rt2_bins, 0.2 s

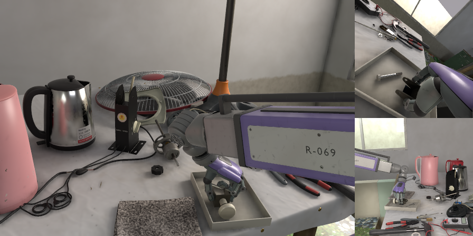R 538 -2 29, -1 0 -100, -34 -94 0, 34, tips 15 17 122, 24 66 123, 7 67 122, -8 28 64, -17 31 56. Camera -46 466 560, 81 -44 -40, -46 -89 5

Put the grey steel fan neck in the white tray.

0 128 128 129 128 128 128 196 126 113 131 129 136 130 129 134 130 128 127 129 128 128 128
